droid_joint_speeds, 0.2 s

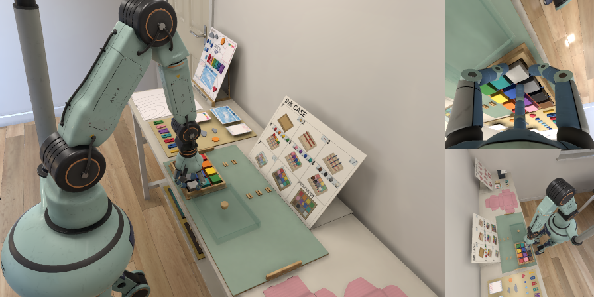R joints -15 26 137 14 5 -115, 321 106 50, 8 8 -99, -44 90 3, 40, tips 0 -30 146, 22 14 145, -24 15 146. Torso joints 290. Base. Camera 12 -705 836, 38 71 -59, 90 -44 4

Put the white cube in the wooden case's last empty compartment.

[0.00, -0.05, 0.01, -0.09, 0.04, 0.09, 0.71, 0.000, 0.000, 0.000, 0.000, 0.000, 0.000, 0.000, 0.000, 0.000, 0.000, 0.000, 0.000, 0.00]
